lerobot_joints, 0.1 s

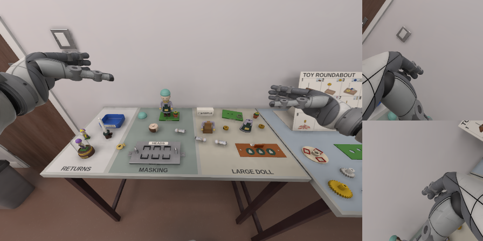R joints -16 65 51 138 -104 50 -70, 441 -341 287, 62 78 -8, 77 -63 -12, 104, tips 9 -10 133, 25 112 135, 7 113 135, -11 113 131. L joints -11 133 52 144 -134 58 5, 485 155 378, 68 -71 -17, -73 -67 -12, 104, tips 9 10 133, 25 -112 135, 7 -113 135, -11 -113 131. Torso joints 553. Base. Camera 137 -13 464, 78 -10 -62, -13 -99 0
{"right_j1.pos": -16.4, "right_j2.pos": 65.2, "right_j3.pos": 51.2, "right_j4.pos": 137.9, "right_j5.pos": -104.3, "right_j6.pos": 50.2, "right_j7.pos": -69.9, "right_grip.pos": 100, "right_thumb_x.pos": 8.8, "right_thumb_y.pos": -9.9, "right_thumb_z.pos": 133.1, "right_index_x.pos": 24.9, "right_index_y.pos": 112.2, "right_index_z.pos": 134.9, "right_middle_x.pos": 6.5, "right_middle_y.pos": 112.7, "right_middle_z.pos": 135.3, "right_ring_x.pos": -11.4, "right_ring_y.pos": 113.1, "right_ring_z.pos": 131.3, "left_j1.pos": -11.3, "left_j2.pos": 132.5, "left_j3.pos": 51.8, "left_j4.pos": 143.6, "left_j5.pos": -133.7, "left_j6.pos": 57.7, "left_j7.pos": 4.7, "left_grip.pos": 100, "left_thumb_x.pos": 8.8, "left_thumb_y.pos": 9.9, "left_thumb_z.pos": 133.1, "left_index_x.pos": 24.9, "left_index_y.pos": -112.5, "left_index_z.pos": 134.8, "left_middle_x.pos": 6.5, "left_middle_y.pos": -112.5, "left_middle_z.pos": 135.3, "left_ring_x.pos": -11.4, "left_ring_y.pos": -113.2, "left_ring_z.pos": 131.3, "t1.pos": 553.2, "forward.pos": 0.0, "left.pos": 0.0, "turn_left.pos": 0.0}

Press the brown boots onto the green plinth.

{"right_j1.pos": -16.5, "right_j2.pos": 65.1, "right_j3.pos": 51.1, "right_j4.pos": 137.6, "right_j5.pos": -104.2, "right_j6.pos": 50.1, "right_j7.pos": -70.2, "right_grip.pos": 100, "right_thumb_x.pos": 8.8, "right_thumb_y.pos": -9.9, "right_thumb_z.pos": 133.1, "right_index_x.pos": 24.9, "right_index_y.pos": 112.2, "right_index_z.pos": 134.9, "right_middle_x.pos": 6.5, "right_middle_y.pos": 112.7, "right_middle_z.pos": 135.4, "right_ring_x.pos": -11.4, "right_ring_y.pos": 113.0, "right_ring_z.pos": 131.4, "left_j1.pos": -11.6, "left_j2.pos": 132.9, "left_j3.pos": 51.9, "left_j4.pos": 143.5, "left_j5.pos": -133.8, "left_j6.pos": 57.7, "left_j7.pos": 5.0, "left_grip.pos": 100, "left_thumb_x.pos": 8.8, "left_thumb_y.pos": 9.9, "left_thumb_z.pos": 133.1, "left_index_x.pos": 24.9, "left_index_y.pos": -112.5, "left_index_z.pos": 134.8, "left_middle_x.pos": 6.5, "left_middle_y.pos": -112.5, "left_middle_z.pos": 135.3, "left_ring_x.pos": -11.4, "left_ring_y.pos": -113.2, "left_ring_z.pos": 131.3, "t1.pos": 553.3, "forward.pos": -38.0, "left.pos": 41.0, "turn_left.pos": -2.9}
